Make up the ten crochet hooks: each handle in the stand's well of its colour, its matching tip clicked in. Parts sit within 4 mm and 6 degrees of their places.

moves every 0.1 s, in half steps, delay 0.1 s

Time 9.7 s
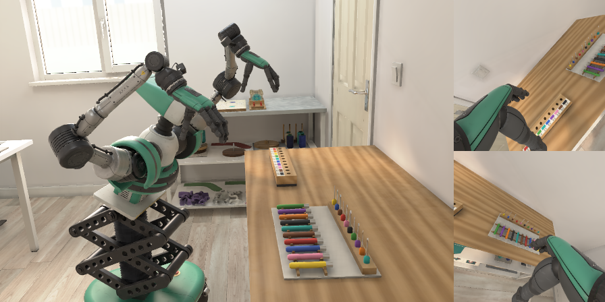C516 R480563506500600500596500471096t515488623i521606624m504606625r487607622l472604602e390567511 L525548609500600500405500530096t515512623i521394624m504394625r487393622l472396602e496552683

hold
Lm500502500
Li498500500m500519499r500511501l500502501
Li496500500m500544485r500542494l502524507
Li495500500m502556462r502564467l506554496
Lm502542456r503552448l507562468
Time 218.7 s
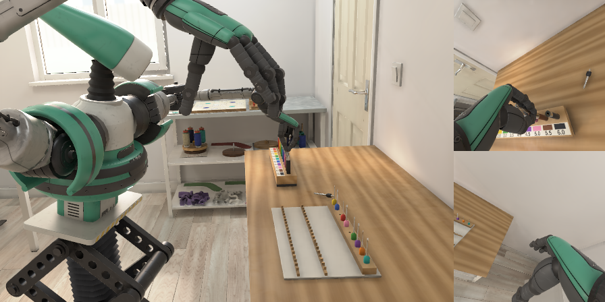C516 R500522378500600500597500478096t515488623i521606624m504606625r487607622l472604602e400511382 L547598593493600502406494468000t517458623i523451623m504441625r491460562l479461557e450553621

Lt501485493i498505498m501511495r500500497
Lt500487495m502510496r499500497l500500498
L497500501499500493500
L493502501499500487500r500499498l500499498
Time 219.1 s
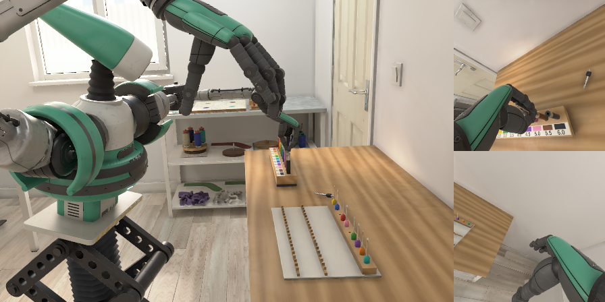C516 R500522378500600500597500478096t515488623i521606624m504606625r487607622l472604602e400511382 L547598593493600502406494468000t516457622i523451624m504440626r491460559l480461554e450553621

L490502503498500484500m500513494r500499498
L491502501498500484500l500499499
Lr499499499l500499499
Lt503486494i498505498m501514494
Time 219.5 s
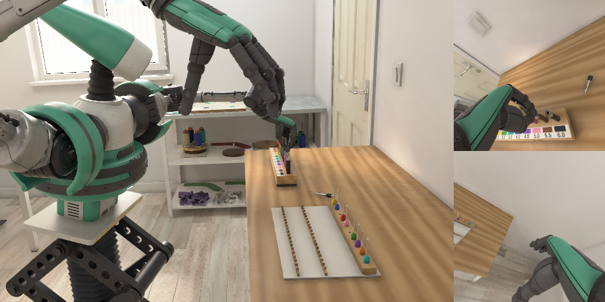C516 R500521378500600500597499478096t515488623i521606624m504606625r487607622l472604602e400511382 L546599593504600501405504468000t514456622i523451623m505439626r490459557l479460552e444554622

L500500500500500500500t503487494r500498499l500499499
Lt503486494
Lt504487495
Li499503499l500499500
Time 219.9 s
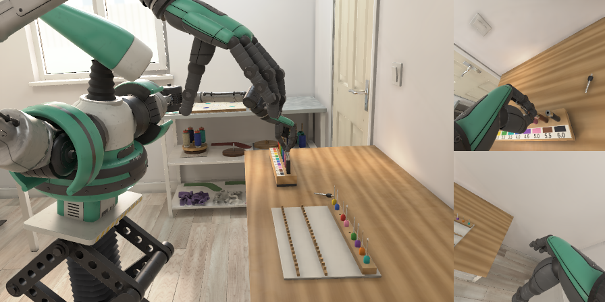C516 R500522378500600500597500478096t515488623i521606624m504606625r487607622l472604602e400511382 L546599593505600501405505468000t513456622i523452623m506438627r490458556l478459551e443554622

Lt503490496m500511495
Lt501497499i500501500m500504499l500500501
Lt500501500i500499500m500499500l500501500
Lt500501500i500498500m500499500
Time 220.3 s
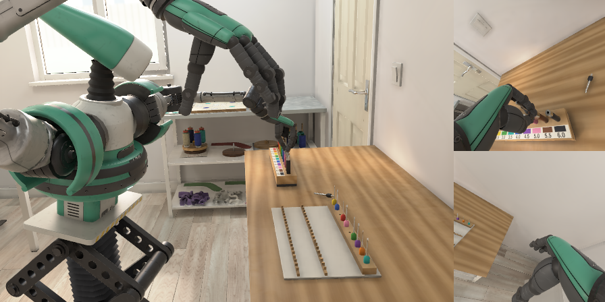C516 R500522378500600500597499478096t515488623i521606624m504606625r487607622l472604602e400511382 L546599593505600501405505468000t513457622i523452624m506437627r490457556l478458551e443554622

L500502500t500502500i500497500m500499500
Lt501502500i500497500m500499499
Lt501506501i501491501m500496499r500501501l501500501
Lt502509501i502485501m500496498r500500503l501502503
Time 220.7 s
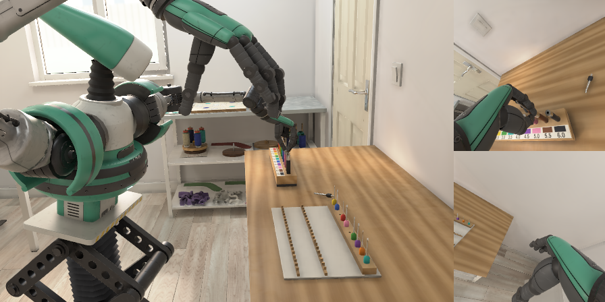C516 R500522378500600500597499478096t515488623i521606624m504606625r487607622l472604602e400511382 L546599593505600501405505468002t512459622i523450623m506433627r490457556l478459551e443554622

Lt502509502i502482502m501499498r500501504l501501505
Lt501507501i501482502m501502497r500502507l500501503
Lt501504501i499484503m501504498l500500502
L502500501i498488502m501506498r500501505l500500502
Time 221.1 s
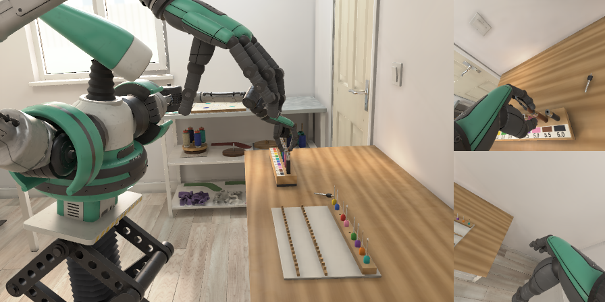C516 R500522378500600500597499478096t515488623i521606624m504606625r487607622l472604602e400511382 L545599593504600501405504468021t514469624i525436624m506428626r490459562l478460555e443554622

Li499498501
L500500500t500501500i500507500m500503501
Li501508500m500503501l500500502
Lr500500501
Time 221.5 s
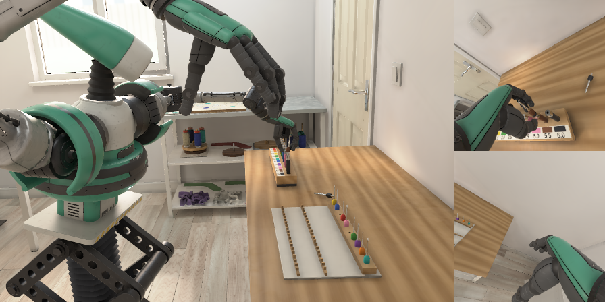C516 R500522378500600500597500478096t515488623i521606624m504606625r487607622l472604602e400511382 L546599593504600501405504468023t515470625i523430626m507434624r490460565l478460557e443554622

Li500503500
Ll501500501
hold
hold
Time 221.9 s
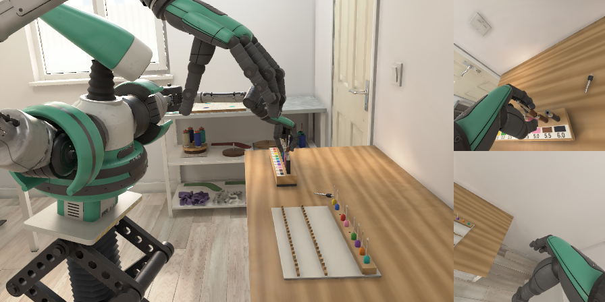C516 R500522378500600500597500478096t515488623i521606624m504606625r487607622l472604602e400511382 L546599593504600501405504468019t515471624i524436626m507436625r490460566l479460559e443554622

L504498500501500507500
L507498499500500515500
L509498499502500518500
L509498499502500516500
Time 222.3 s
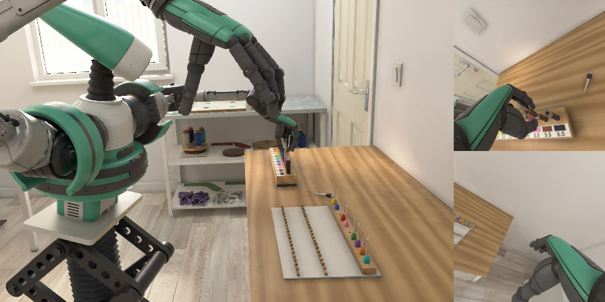C516 R500522378500600500597499478096t515488623i521606624m504606625r487607622l472604602e400511382 L546599593498600501405498468019t515471624i524436626m507436625r490460566l479460559e446554622

hold
L500500500500500504500
hold
L500498500
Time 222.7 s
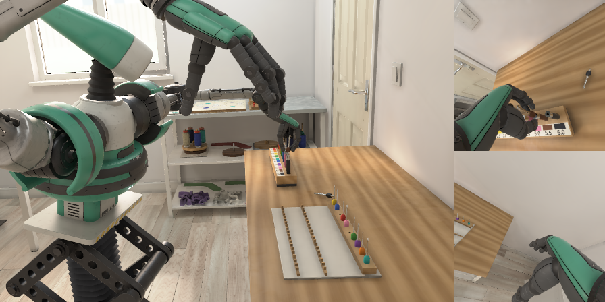C516 R500522378500600500597500478096t515488623i521606624m504606625r487607622l472604602e400511382 L547599593492600502406493468019t515471624i524436626m507436625r490460566l479460559e451553621

Lt500497500i500504500m500503500
Lt500495500i500506500m500505500
L500500500t500495500i500506500
Lt500495500i500506500m500505500
Lt500495500i500506500m500505500
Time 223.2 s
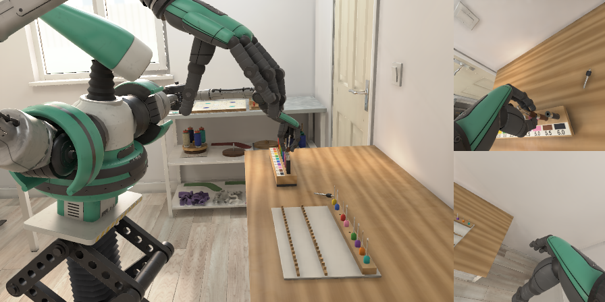C516 R500522378500600500597500478096t515488623i521606624m504606625r487607622l472604602e400511382 L547599593491600502406492468012t515467624i524440626m507440625r490460566l479460559e451553621

Lt500499500i500507500m500505500
Lt500497499i500503499m499501499
Lt501492497i499503498m499502498r500500498l500500499
Lt502488496i499503497m499502498r500500497l500500497
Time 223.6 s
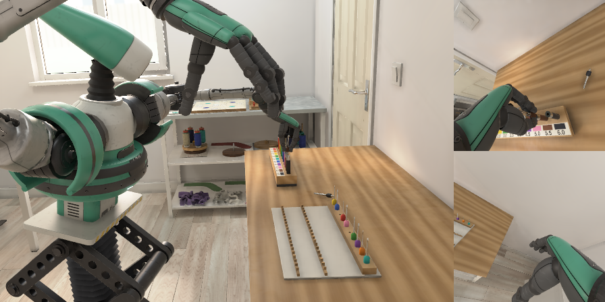C516 R500522378500600500597500478096t515488623i521606624m504606625r487607622l472604602e400511382 L547599593491600502406492468007t515466625i524446627m507444626r490460566l479460559e451553621

Lt502491498i499502498
Lt501493498i499504498m500505499r500500497
Li499506499r500500497l500500498
L500500500499500497500l500499498
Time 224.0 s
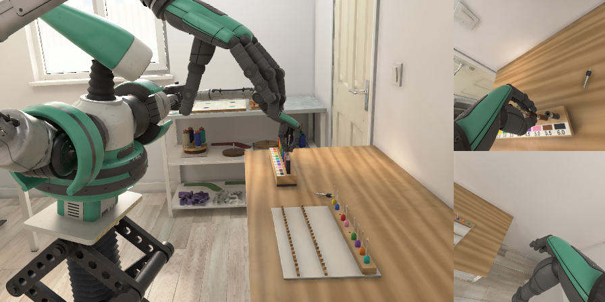C516 R500522378500600500597500478096t515488623i521606624m504606625r487607622l472604602e400511382 L547599593491600502406492468005t515463624i524445626m506443625r490460563l479460556e451553621

L497500501499500491500t500492498r500500497l500499498
L492500503499500487500i498504498l500499498
L490502503498500482500r500499498
Re500498500 L491502501498500482500e467516506
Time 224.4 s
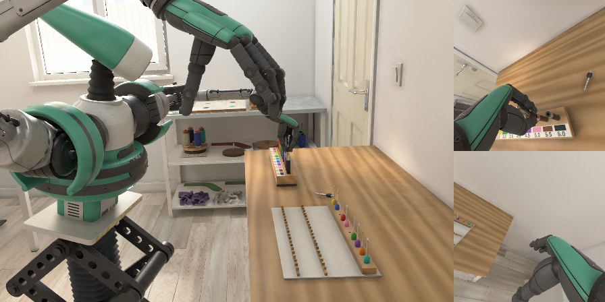C516 R500522378500600500597500478096t515488623i521606624m504606625r487607622l472604602e400511382 L547599593497600501405497468004t515464624i524446626m506444626r491460560l479459554e448553622

Lr499499499l500500499
Lt500490497i499506498m500505497r499499498
Ll500499499
Lr500499498l500499499
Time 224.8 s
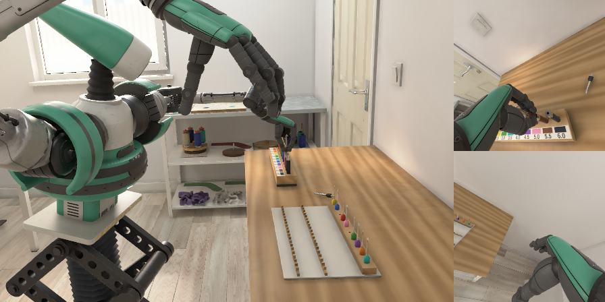C516 R500521378500600500597499478096t515488623i521606624m504606625r487607622l472604602e400511382 L546599593505600501405505468004t515464624i524446626m506444626r490459558l478459552e444555622

L499502502t501488497m500506498r500499499
L499502502505500498500t501482493i498509496m499509496
L499504502509500495500t501480492i497510496m499510495
L498508499m499511495r500499499
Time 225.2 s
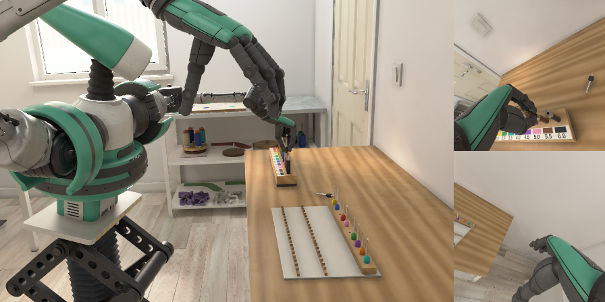C516 R500522378500600500597500478096t515488623i521606624m504606625r487607622l472604602e400511382 L546599593505600501405505468004t515463625i524446626m506443625r490458557l478458552e444555622

L498512499
L500516500501500503500t502482493
L501520503502500505500
L500522504498500506500
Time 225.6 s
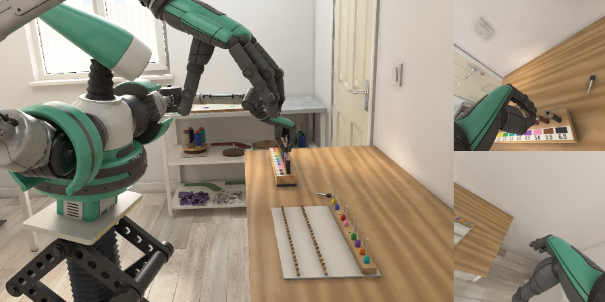C516 R499522378501600500597499478096t515488623i521606624m504606625r487607622l472604602e400511382 L546599593508600505406509468002t515462624i524447625m505443625r490457556l478458551e443555622

L500522504492500503500
L499524504494500498500
L495524502500500494500
L496524500505500498500
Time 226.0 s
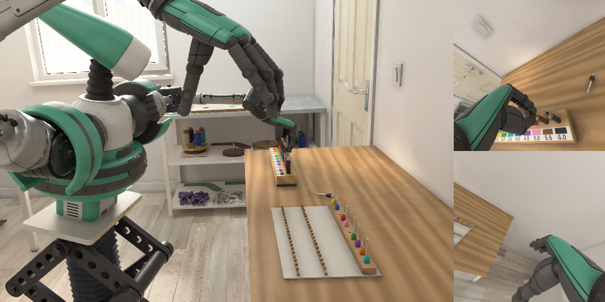C516 R499522378501600500597499478096t515488623i521606624m504606625r487607622l472604602e400511382 L546600593508600503406508468001t515461624i524447625m505443625r490457556l478458551e443555622

L498524499509500504500
L502524501506500511500
L503524503499498513500
L500524504495498507500
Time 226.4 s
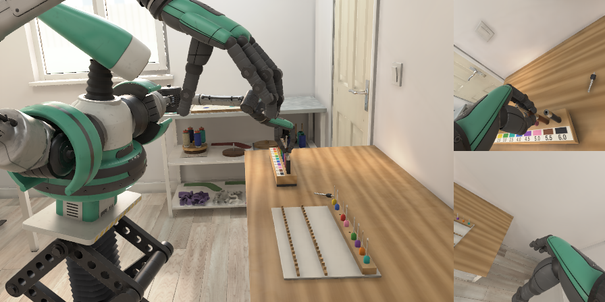C516 R499522378501600500597499478096t515488623i521606624m504606625r487607622l472604602e400511382 L546600593510599508406512469001t515461624i524447625m505443625r490457556l478458551e444555622

L498522506495500502500
L496520505496500500500
L498516506
L499514504
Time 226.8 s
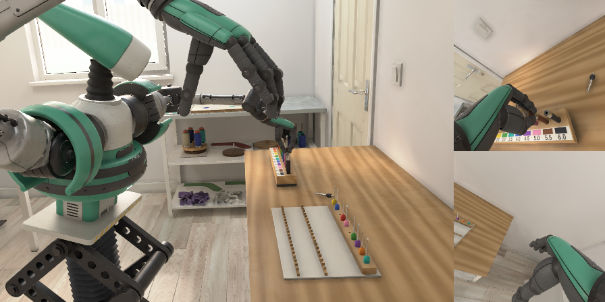C516 R499522378501600500597499478096t515488623i521606624m504606625r487607622l472604602e400511382 L546600593508600505406509468001t515461624i524447625m505444625r490457556l478458551e443555622

L499510502
hold
hold
hold
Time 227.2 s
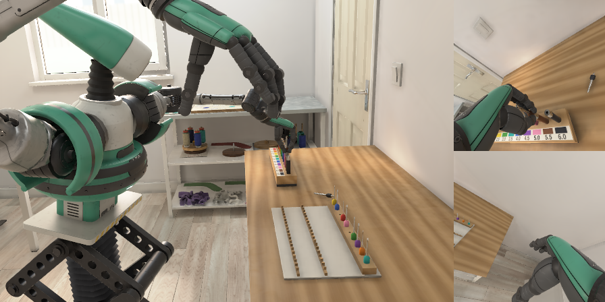C516 R499522378501600500597499478096t515488623i521606624m504606625r487607622l472604602e400511382 L546600593508600505406509468001t515461624i524447625m505443625r490457556l478458551e443555622

L500506500
L498502499
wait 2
L501502498
hold
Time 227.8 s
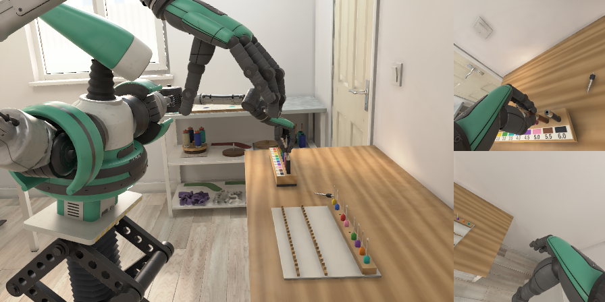C516 R500522378500600500597499478096t515488623i521606624m504606625r487607622l472604602e400511382 L546600593507600505406508468001t515461624i524446626m505443625r490457556l478458551e443555622

Lt502486495i498508497m500508496
Lt501495499i499503499m500503499
Lt500501500i500499500m500499500
Lt500501500
Lt500502500i500498500m500498500
Lt500502500i500497500m500498500
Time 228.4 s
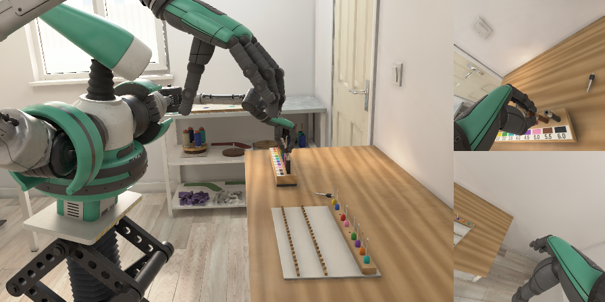C516 R500521378500600500597499478096t515488623i521606624m504606625r487607622l472604602e400511382 L546600593507600505406508468004t515463624i524445626m505442626r490457556l478458551e443555622

Lt500506500i500492500m500495500r500501501l500501501
Lt500512500i500485499m501488499r500500503
Lr500501504l501502504
Li499492500m501494500r500503504l501503504
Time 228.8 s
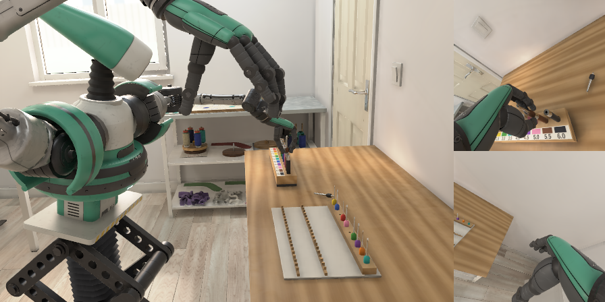C516 R500522378500600500597500478096t515488623i521606624m504606625r487607622l472604602e400511382 L546600593507600505406508468013t515467624i524440626m505438626r490458557l478459552e443555622

Li499498500r500502506l501501505
hold
Li500501500l500499503
Lr500500502l500500502
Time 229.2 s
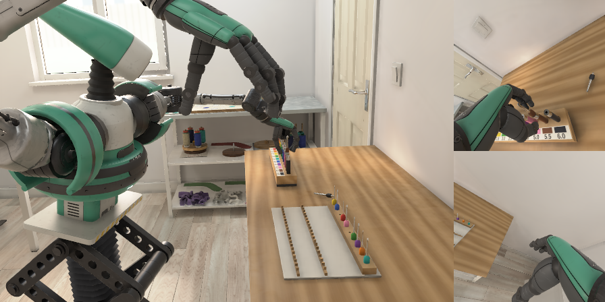C516 R500521378500600500597499478096t515488623i521606624m504606625r487607622l472604602e400511382 L546600593507600505406508468031t514476624i523430625m506430625r490460563l479461557e443555622

L499498502
L499492504
L498484506498500499500r500500501
L498478510486502499500
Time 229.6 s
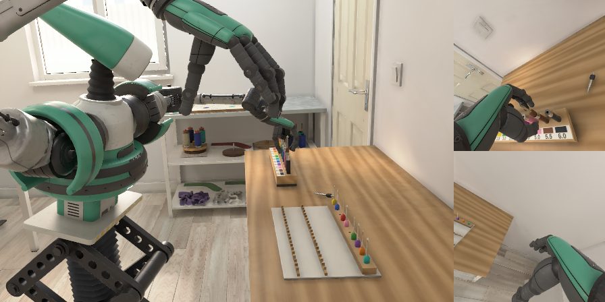C516 R500522378500600500597500478096t515488623i521606624m504606625r487607622l472604602e400511382 L546599593507600504406508468031t514476624i524430625m506430625r490460566l478461559e443555622

L499476514471502497500
L498476516465500495500
L499478514465502495500
L499480513469502496500
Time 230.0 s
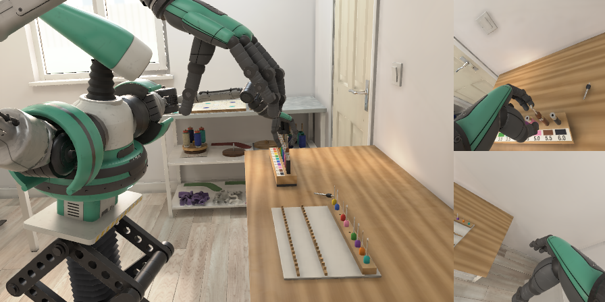C516 R500522378500600500597500478096t515488623i521606624m504606625r487607622l472604602e400511382 L546595595509599488406505468031t514476624i524430625m506430625r490460566l478461559e438556623

L498482510475500497500e486512499
L498488506e492512499
L499496502496500499500
hold
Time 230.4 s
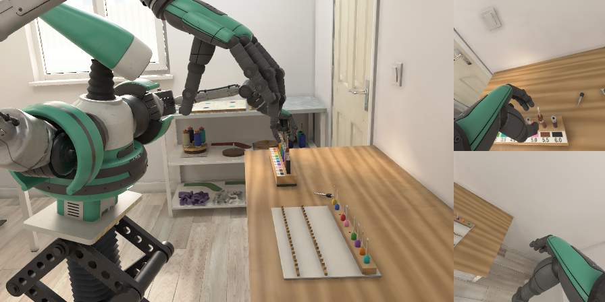C516 R500521378500600500597499478096t515488623i521606624m504606625r487607622l472604602e400511382 L545591596512595471405502468031t514476624i524430625m506430625r490460566l478461559e435559623

hold
hold
Lt501504501i500494501m500504498
Lt500514502i497483502m499517486
Lt500527501i495472501m499524470
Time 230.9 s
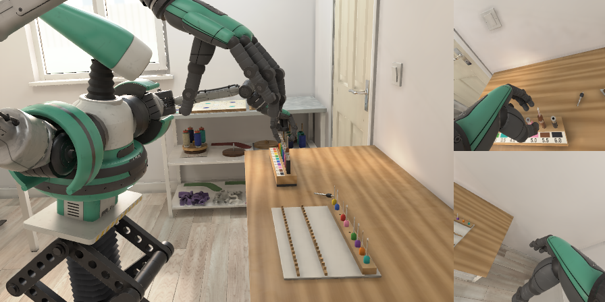C516 R500522378500600500597500478096t515488623i521606624m504606625r487607622l472604602e400511382 L546591596512595471405502468033t515478625i524427626m506432624r490460566l478461559e435559623

Lt500530498i494471497m500520460
Lt501523497i494481496m501511467
Li498492497m501501481
Lt500505499i498495498m501501491
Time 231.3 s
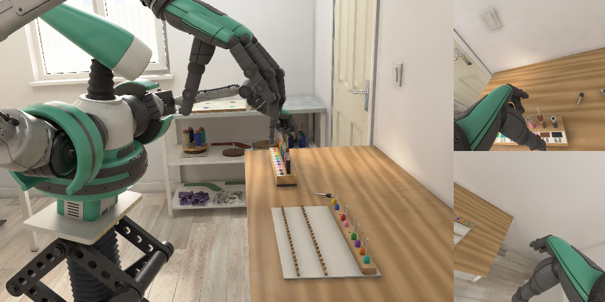C516 R500522378500600500597500478096t515488623i521606624m504606625r487607622l472604602e400511382 L546591596512595471405502468065t515508624i517399625m505456584r490460566l478461559e435559623

Lm500500495
Lt500498501i499503501
Lt500492502i499509501
Lt500489501i500512500
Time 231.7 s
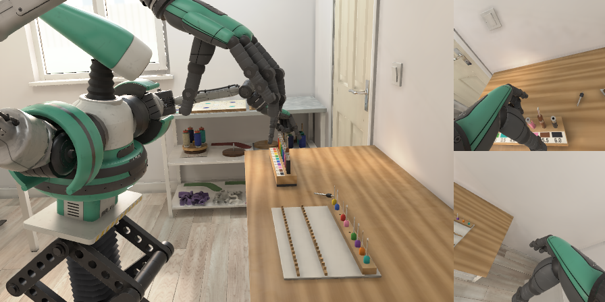C516 R500522378500600500597500478096t515488623i521606624m504606625r487607622l472604602e400511382 L546591596512595471405502468069t515511623i515399625m506457574r490460566l478461559e435559623

Lt500486501i500510500
Lt500490500i500509499
Li500511500
Lt500497498i500511500
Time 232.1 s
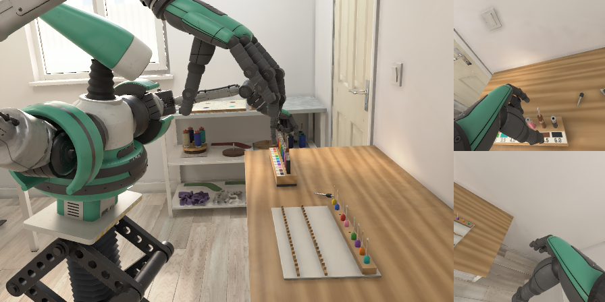C516 R500522378500600500597500478096t515488623i521606624m504606625r487607622l472604602e400511382 L546591596512595471405502468046t515496626i515413625m506457574r490460566l478461559e435559623

Lt500492499i500512500
Lt500489500i500512500
Lt500488500i500512500
Lt500489500i500505500
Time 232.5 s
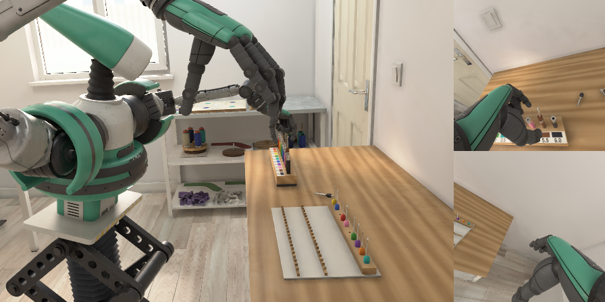C516 R500522378500600500597500478096t515488623i521606624m504606625r487607622l472604602e400511382 L546591596512595471405502468030t515488624i515428626m506457574r490460566l478461559e435559623

Lt500490500i500505500
Lt500490500
Lt500501500i500504499
Lt501494499i501510498m500500499r500500498l501500499
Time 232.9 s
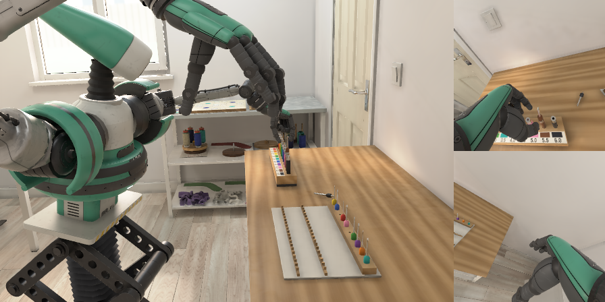C516 R500522378500600500597500478096t515488623i521606624m504606625r487607622l472604602e400511382 L546591596512595471405502468015t515476624i516434626m506457574r490460566l478461559e435559623

Lt500497500i500501500m501500500r499500500l501500500
Lt500495499i500502499r500500499
Lt500489498i500507498m500500498r500500498l500500499
Lt499500500i499499500m499500500r500500501l500500501
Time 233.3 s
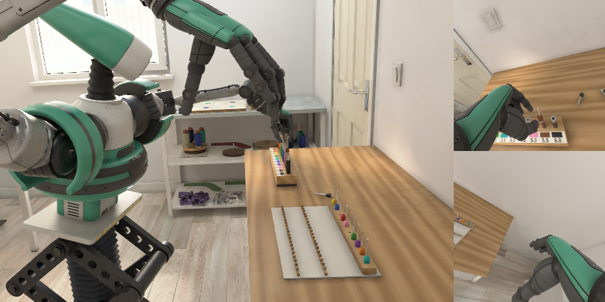C516 R500522378500600500597500478096t515488623i521606624m504606625r487607622l472604602e400511382 L546591596512595471405502468010t515472624i516438624m507457574r490460565l479461559e435559623

Lt500495499i500503499m500500499r500500499l500500499
Lt500504502i499493502m500500502r500500502l500500501
Lt500502501r500500501
Lt500503501
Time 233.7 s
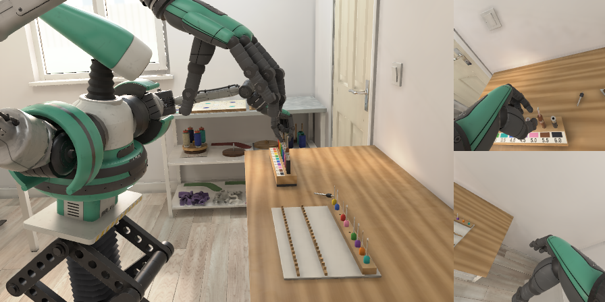C516 R500522378500600500597500478096t515488623i521606624m504606625r487607622l472604602e400511382 L546591596512595471405502468007t515469624i516439625m506457574r490460565l479461559e435559623

L500502500
L501510498
L502518494i500499500
L503524493
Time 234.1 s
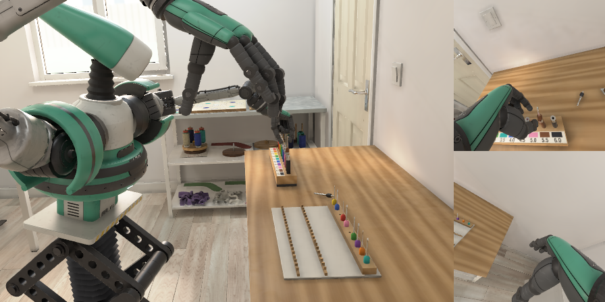C516 R500522378500600500597500478096t515488623i521606624m504606625r487607622l472604602e400511382 L546592596512595471405502468010t515471624i515436625m506457575r490460566l478461559e435559623

L504528491
L503522493
L500514496
hold
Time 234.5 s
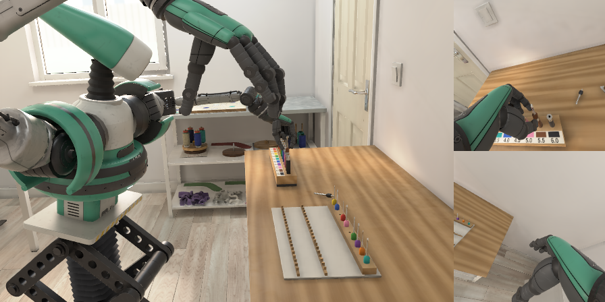C516 R500522378500600500597500478096t515488623i521606624m504606625r487607622l472604602e400511382 L546598594512595471405502468010t515471624i515435625m506457575r490460566l478461559e435558623

L500502500
hold
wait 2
L500502496
L501502492
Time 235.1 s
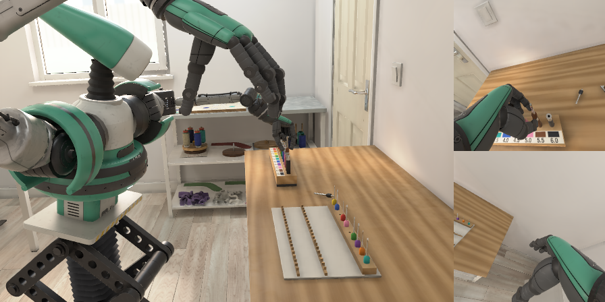C516 R500522378500600500597500478096t515488623i521606624m504606625r487607622l472604602e400511382 L546598594512595471405502468010t515471624i515435625m506457575r490460566l478461559e435558623

L501502492
hold
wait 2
Lt500495500i500505500
hold
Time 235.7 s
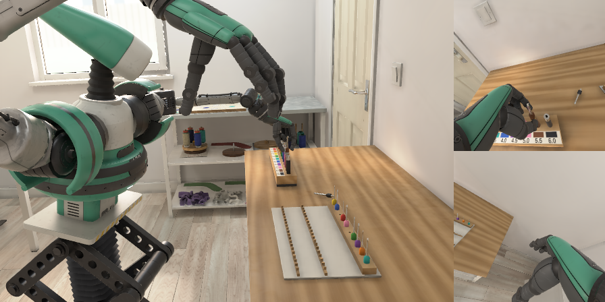C516 R500522378500600500597500478096t515488623i521606624m504606625r487607622l472604602e400511382 L547599593512595471405502468010t515471624i515435625m506457575r490460566l478461559e436558623

Lt500495500i500505500
Lt500496500i501506500
Lt500496500i501506500
Lt500498499i500503499
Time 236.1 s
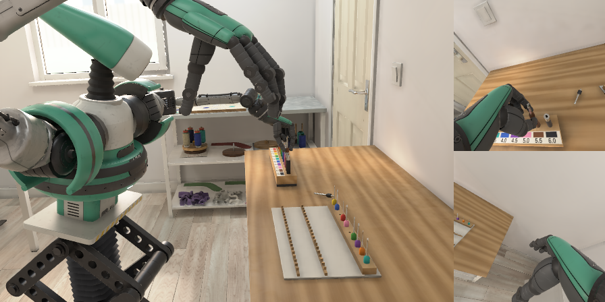C516 R500522378500600500597500478096t515488623i521606624m504606625r487607622l472604602e400511382 L547599593512595471405502468003t515466625i516440626m506457575r490460566l478461559e436558623

Lt501494498i501506498m500500498r500500498l500500499
Lt501491497i501508497m500500497r500500497l501500497
hold
Lt500490497i501509497m500500497r500500497
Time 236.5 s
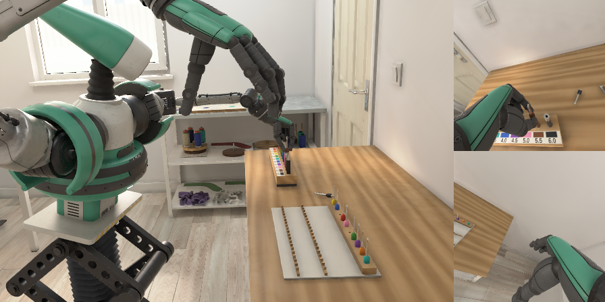C516 R500522378500600500597500478096t515488623i521606624m504606625r487607622l472604602e400511382 L547599593512595471405502468002t515466624i516442626m506456573r490460565l478461558e436558623

Lm500500497r500500497l501499498
Lm500500497l501500498
L499500502496500500500t501491498m500500497r500500497l500500498
L500500504492500499500m500500497l500500498
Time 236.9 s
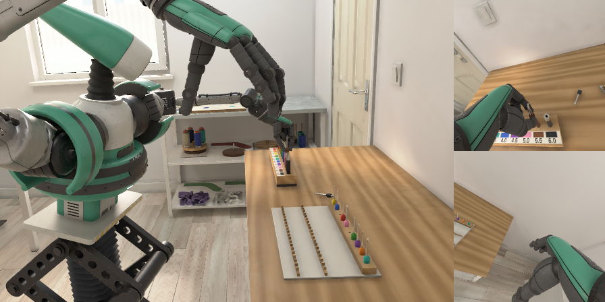C516 R500522378500600500597500478096t515488623i521606624m504606625r487607622l472604602e400511382 L547599593512595471405502468001t515465624i516442626m506456570r490460561l479460555e436558623

L500500506489500496500
L499502508487500495500m500500497r500499497l500499498
L498502506491500496500
L499500502
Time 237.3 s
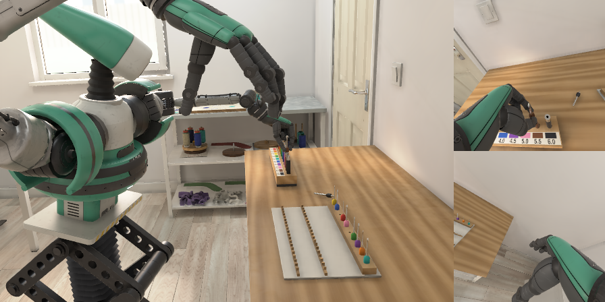C516 R500522378500600500597500478096t515488623i521606624m504606625r487607622l472604602e400511382 L547599594514592464405502468001t515465624i516442626m506456567r490460559l479460553e434559623

Lt502491497m500499497r500499499l500499499
hold
hold
Lr499499499l500499499
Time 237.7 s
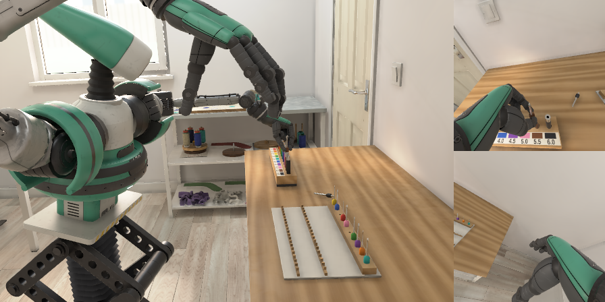C516 R500522378500600500597500478096t515488623i521606624m504606625r487607622l472604602e400511382 L547599594514591462405502468002t515465624i516442626m507455563r490459557l478459552e433559623

L499500502496500500500t502483494i503517493m500500501r499499500l501500500
L499502502490500498500t503471487i505528486m500500502
L499502504491500496500t504465483i507534481m500500501
Lr500499500
